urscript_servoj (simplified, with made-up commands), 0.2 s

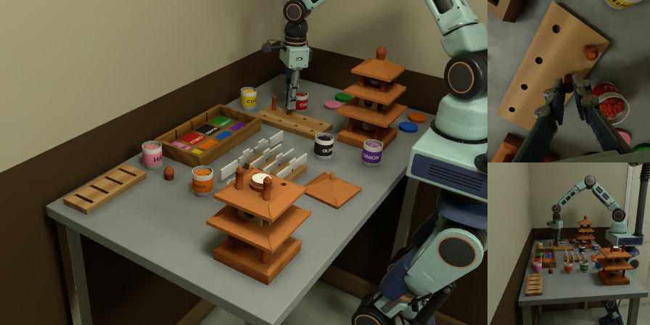R joints 26 40 27 97 -22 48 -38, 544 -60 59, -1 0 -100, 74 -67 -1, 14. Torso joints 399. Base. Camera -194 1317 748, 47 -72 -51, -83 -56 4
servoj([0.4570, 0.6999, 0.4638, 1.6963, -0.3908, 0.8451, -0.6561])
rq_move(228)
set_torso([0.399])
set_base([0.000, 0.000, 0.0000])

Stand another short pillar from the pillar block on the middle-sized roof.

servoj([0.4653, 0.6687, 0.4763, 1.6945, -0.3741, 0.8764, -0.6661])
rq_move(237)
